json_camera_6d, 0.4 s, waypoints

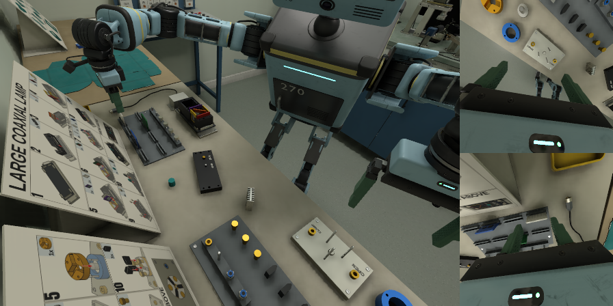R -368 -160 728, -6 71 70, -58 -60 55, 57. L 257 100 347, -5 71 70, -85 -40 34, 110. Base. Camera 1349, 6 -71 -70
{"right": {"position": [-0.368, -0.160, 0.728], "rotation": [-0.815, 0.371, -0.446, -0.577, -0.600, 0.554], "gripper": 0.057}, "left": {"position": [0.257, 0.100, 0.347], "rotation": [-0.522, 0.577, -0.628, -0.851, -0.398, 0.342], "gripper": 0.110}, "base": [0.000, 0.000, 0.000]}

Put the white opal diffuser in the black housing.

{"right": {"position": [-0.370, -0.140, 0.747], "rotation": [-0.815, 0.376, -0.441, -0.576, -0.603, 0.552], "gripper": 0.057}, "left": {"position": [0.257, 0.100, 0.347], "rotation": [-0.522, 0.577, -0.628, -0.851, -0.398, 0.342], "gripper": 0.110}, "base": [0.000, 0.000, 0.000]}
